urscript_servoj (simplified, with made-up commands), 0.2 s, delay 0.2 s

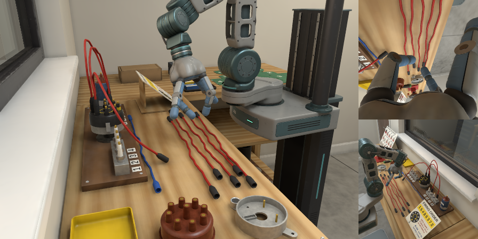R joints -22 24 -7 132 -42 58 -97, 421 196 985, -14 36 -92, -61 70 37, 25, tips 0 -22 157, 124 0 138, 0 22 158, -124 0 138. Torso joints 573. Base. Camera 755 963 1283, -32 -88 -36, -94 34 -2
servoj([-0.3800, 0.4178, -0.1247, 2.3038, -0.7273, 1.0101, -1.6863])
rq_move(216)
set_thumb([0.000, -0.022, 0.157])
set_index([0.124, 0.000, 0.138])
set_middle([0.000, 0.022, 0.158])
set_ring([-0.124, 0.000, 0.138])
set_torso([0.573])
set_base([0.000, 0.000, 0.0000])

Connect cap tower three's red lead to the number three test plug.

servoj([-0.4115, 0.3840, -0.0553, 2.2669, -0.6013, 0.9415, -1.7266])
rq_move(214)
set_thumb([0.000, -0.023, 0.157])
set_base([0.000, 0.000, -0.0002])
